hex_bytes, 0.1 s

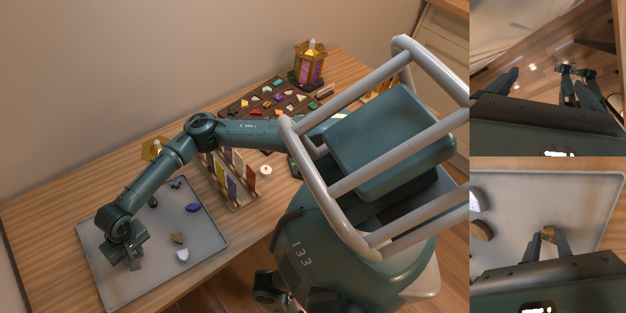R -268 897 366, -1 100 0, -71 0 -71, 29. L -110 690 -55, 0 100 0, 10 0 100, 110. Base. Camera 922, 0 78 62, 100 0 0

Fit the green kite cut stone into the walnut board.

7FF80079A800800800FFF800800800800800800000800800800
